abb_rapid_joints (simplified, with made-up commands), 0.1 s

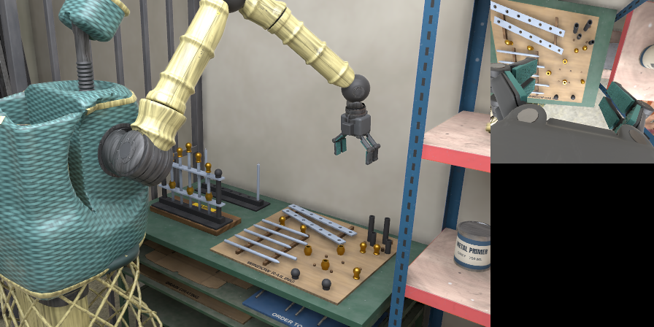R joints 147 0 -32 103 28 -45 -41, 707 -489 372, 13 -1 -99, -9 -100 0, 112. Torso joints 775. Base. Camera -709 -1331 915, 69 65 -33, 69 -73 0
MoveAbsJ [147.3,-0.3,-31.6,103.4,28.4,-44.7,-40.9], v10, fine, tool0;
g_MoveTo 112.0;
Set_torso [774.7];
Set_base [0.0,0.0,0.0];

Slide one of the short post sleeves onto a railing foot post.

MoveAbsJ [144.6,3.5,-29.3,103.7,31.3,-35.3,-41.7], v400, fine, tool0;
g_MoveTo 72.0;
